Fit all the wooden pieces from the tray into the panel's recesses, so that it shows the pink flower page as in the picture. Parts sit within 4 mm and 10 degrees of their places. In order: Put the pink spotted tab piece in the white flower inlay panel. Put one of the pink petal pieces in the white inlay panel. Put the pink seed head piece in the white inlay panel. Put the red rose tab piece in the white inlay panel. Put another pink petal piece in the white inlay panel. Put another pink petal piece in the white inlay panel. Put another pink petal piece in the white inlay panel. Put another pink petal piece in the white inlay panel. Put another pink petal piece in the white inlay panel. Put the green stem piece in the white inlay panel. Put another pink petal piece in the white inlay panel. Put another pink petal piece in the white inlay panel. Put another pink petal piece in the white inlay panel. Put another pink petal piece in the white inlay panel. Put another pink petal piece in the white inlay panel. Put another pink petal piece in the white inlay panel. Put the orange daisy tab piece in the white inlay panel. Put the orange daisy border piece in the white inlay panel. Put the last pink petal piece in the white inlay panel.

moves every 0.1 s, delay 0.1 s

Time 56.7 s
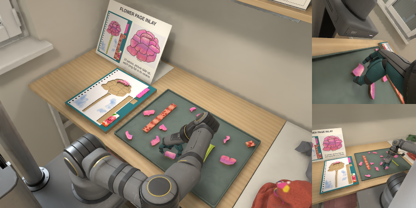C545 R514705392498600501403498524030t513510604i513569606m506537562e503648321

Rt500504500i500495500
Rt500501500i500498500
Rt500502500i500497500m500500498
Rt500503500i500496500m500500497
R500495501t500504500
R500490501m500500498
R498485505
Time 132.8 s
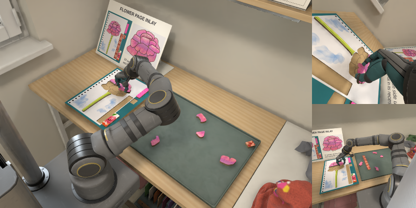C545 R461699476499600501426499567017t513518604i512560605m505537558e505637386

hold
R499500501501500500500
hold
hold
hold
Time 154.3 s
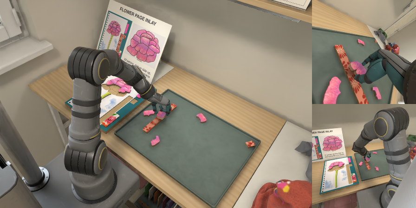C545 R504698439505600499598495481020t512516604i513561605m506537559e456600386

R433499558500452500500t501503500i500497500m500500499
R433499558501452500500
R433499558501452500500
R434500557501453500500
R437501554501455500500
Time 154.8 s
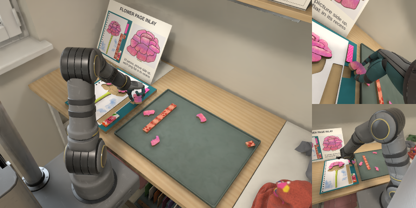C545 R478698461506600502590494544021t513515604i513561606m506537558e451600387

R443501550501459500500
R452502542501465500500
R462503534502472500500
R473504524501480500500
R483504516501487501500
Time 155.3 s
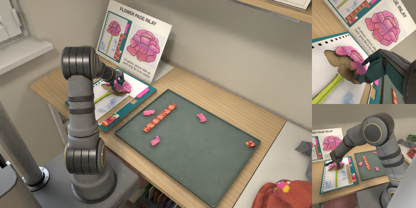C545 R455698479505600505555493583021t513515604i513561606m506537558e449604393

R492503509501493501500
hold
hold
hold
R501500499500500500500
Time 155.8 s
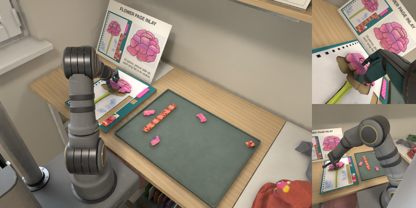C545 R451700484503600507544492589021t513515604i513561606m506537558e449605395

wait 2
R501499500
R502500501499500501500
R503502502496501503500
R504504502494502504500
R503506502
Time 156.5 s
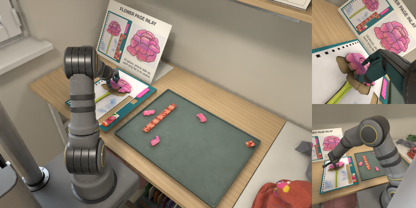C545 R451700484502600505545495589021t513515604i513561606m506537558e449606396

R503505502
R505503503
R505501503
R505500502
hold
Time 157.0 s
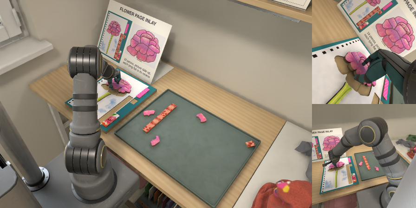C545 R452702485500600501546499589021t513515604i513561606m506537558e451607398

hold
hold
hold
hold
Rt500502500i500498500
Rt500499500i500499500
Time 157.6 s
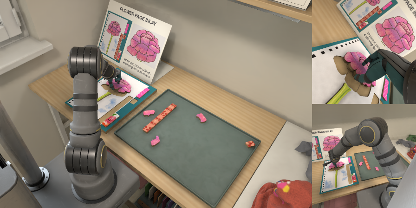C545 R453702485500600502546499589021t513515604i513561606m506537558e451607398

Ri500501500
Rt500498500i500502500
Rt500498500i500503500
Ri500504500m500500501
Rt500499500m500500503
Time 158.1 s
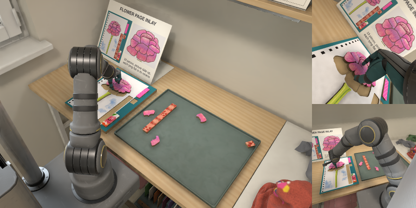C545 R453702485500600502546499589024t513513605i513563606m506537558e451607398

hold
R501497499t500501500m500500503
R500493499
R502490498
R505492495500502500500
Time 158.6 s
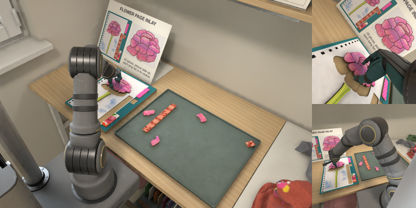C545 R453701485500600502546499589025t513513604i513566606m506537562e452607398

R512494490500505500500t500495500i500505500
R519494482500509500500t500491500i500509500
R527494474500513500500t500491500
R535495466500516500500
R542497460500520500500
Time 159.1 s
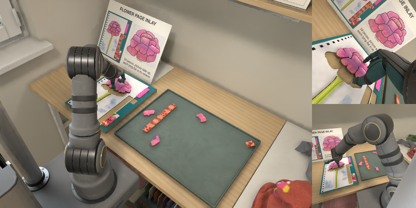C545 R459698479500600502554498584037t513506605i513574606m506537562e452604394

R547498454500522500500
R550499451499524500500
R552500449499525500500
R551501450499525500500
R548502453499524500500
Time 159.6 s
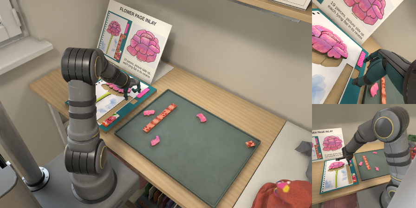C545 R477698462501600502577499564039t513504605i513575606m506537562e453599385

R542503459499521500500
R534503466499517500500
R526505474500513500500
R518505483500509499500
R512505489
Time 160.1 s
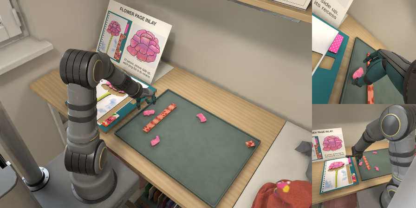C545 R491699448501600501590499543039t513504605i513575606m506537562e454597379

hold
hold
hold
hold
R501504500
R500508499500500501500
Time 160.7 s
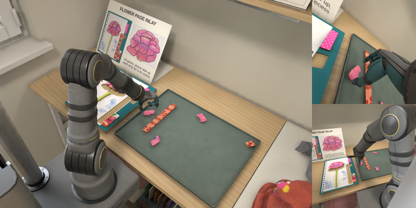C545 R494700446502600501592498540039t513504605i513575606m506537562e455598380

R500513499
R500515499
R501514499
R501511500t500503500
R501507500t500505500i500497500
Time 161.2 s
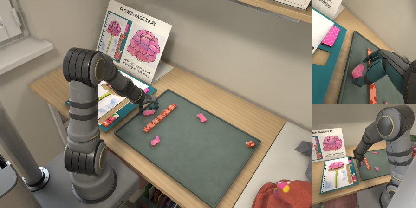C545 R494705446501600501592499540039t513504605i513575606m506537562e455599383

Rt500505500
Rt500504500
Rt500504500i500497500
R500500500t500499500i500502500
Rt500502500i500498500m500500499
Rm500500498
Rm500500497
R501495500t500503500
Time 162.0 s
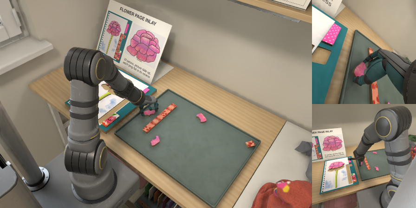C545 R493706446501600501592499540033t513509605i513572606m506537561e455599384

R500490500m500500498
R498485502500498500500
R495482504500494500500
R489482509500487500500i500497500
R483483513500480500500
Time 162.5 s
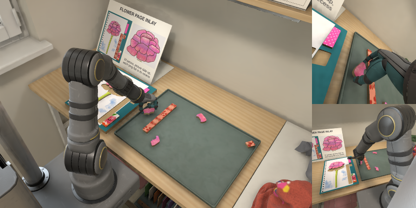C545 R493703446501600501591499542032t513509605i512572606m506537559e455598381

R476487519500472500500
R470491524500466500500
R465495528500460500500
R461497530500456500500
R459499531500454500500
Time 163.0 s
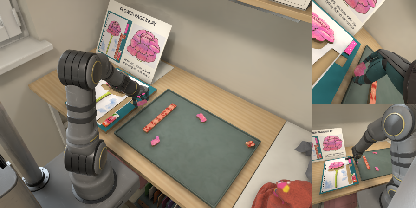C545 R482698455501600501566499575032t513509605i512572606m506537559e454597378

R459500531500454501500
R459501532500453501500
R459501533500453501500
R458499534501452501500
R457496535502452502500
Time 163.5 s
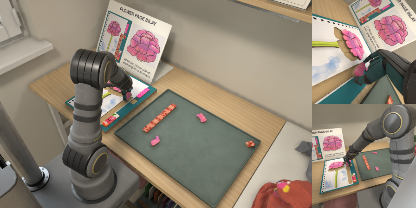C545 R467699465501600499516501599032t513509605i512572606m506537559e462599381

R457494535502452503500
R459493535502453503500
R461495533502455502500
R465498530502458502500
R470502525501465501500
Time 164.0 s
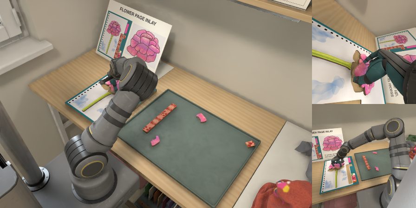C545 R449698479500600500449500586032t513509605i512572606m506537559e492623392

R475504520501471501500
R482505513500479501500
R488506509501486501500
R493504504501492501500
hold
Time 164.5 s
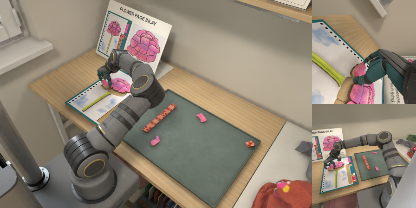C545 R440699486499600501423499564032t513509605i512572606m506537559e494636401

hold
R500500500
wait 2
R501501499499501500500
R502503498
R502505498498501500500
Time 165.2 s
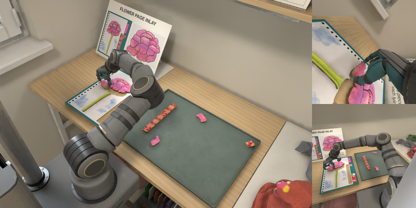C545 R439700486498600501422498563032t513509605i512572606m506537559e494637402

R502506499499501500500
R502506500
R502505501500500500500
R502504501
R501504500
